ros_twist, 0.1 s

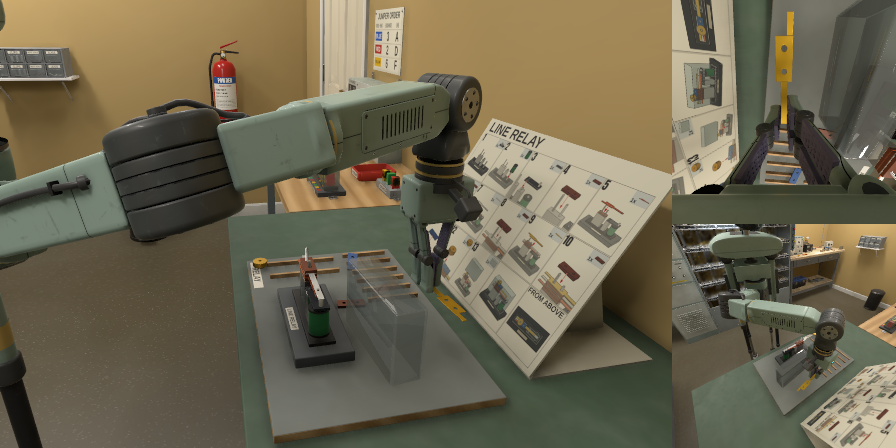R 800 127 941, 0 0 -100, -91 -41 0, 7. Base. Camera 696 -510 1266, -5 93 -37, 100 5 1

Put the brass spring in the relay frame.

twist: {linear: {x: -0.054, y: -0.013, z: 0.091}, angular: {x: 0.01, y: 0.00, z: 0.71}}
gripper: {position: 0.000}
cmd_vel: {linear: {x: 0.000, y: 0.000}, angular: {z: 0.00}}
